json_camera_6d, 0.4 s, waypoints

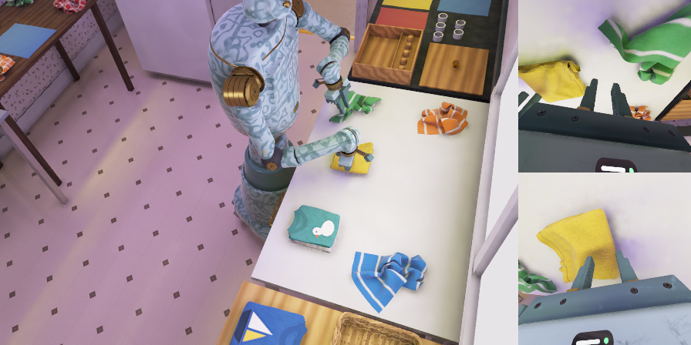R 355 -37 1784, 20 39 90, -32 89 -31, 40. L 356 -269 1884, 42 65 64, 62 -72 32, 26. Base. Camera 2279, -11 -61 -79
{"right": {"position": [0.355, -0.037, 1.784], "rotation": [0.925, 0.227, -0.304, -0.323, 0.893, -0.315], "gripper": 0.040}, "left": {"position": [0.356, -0.269, 1.884], "rotation": [-0.664, -0.259, 0.701, 0.618, -0.718, 0.320], "gripper": 0.026}, "base": [0.000, 0.000, 0.000]}

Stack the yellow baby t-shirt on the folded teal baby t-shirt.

{"right": {"position": [0.359, -0.016, 1.812], "rotation": [0.925, 0.225, -0.307, -0.323, 0.891, -0.320], "gripper": 0.040}, "left": {"position": [0.356, -0.269, 1.884], "rotation": [-0.664, -0.259, 0.701, 0.618, -0.718, 0.320], "gripper": 0.026}, "base": [0.000, 0.000, 0.000]}
